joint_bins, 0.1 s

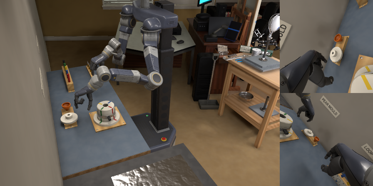R joints -29 26 -29 107 -23 -88 30, 435 101 162, 32 1 -95, 88 35 31, 11, tips 15 28 125, 15 65 126, 7 44 74, -10 40 66, -21 39 59. L joints 65 56 -60 79 59 -65 -41, 582 409 127, 21 23 -95, -84 53 -6, 35, tips 15 -12 124, 15 -81 125, 6 -43 74, -10 -40 66, -22 -39 59. Torso joints 577. Base. Camera 683 1518 885, -32 -79 -53, -93 38 -1

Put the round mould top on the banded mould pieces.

136 118 125 142 122 130 111 29 128 128 128 128 128 128 128 128 128 128 128 128 128 128 128 121 128 126 123 126 136 118 91 128 128 128 128 128 128 128 128 128 128 128 128 128 128 128 128 128 128 128
